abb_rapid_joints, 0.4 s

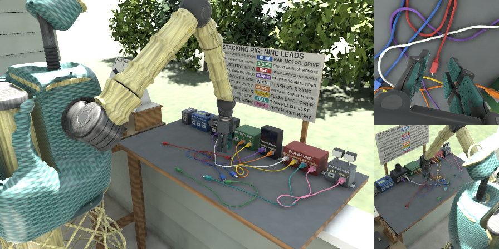R joints 133 5 4 107 -15 -27 90, 718 -220 62, 0 0 -100, 98 21 0, 35. Torso joints 657. Base. Camera -338 -1051 739, 64 67 -38, 71 -70 -2
MoveAbsJ [133.5,5.1,4.3,107.3,-14.6,-27.1,90.2], vmax, fine, tool0;
g_MoveTo 35.2;
Set_torso [656.5];
Set_base [0.0,0.0,0.0];

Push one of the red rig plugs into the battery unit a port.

MoveAbsJ [130.6,10.6,6.5,105.9,-15.5,-27.2,87.1], vmax, fine, tool0;
g_MoveTo 27.2;
Set_torso [657.9];
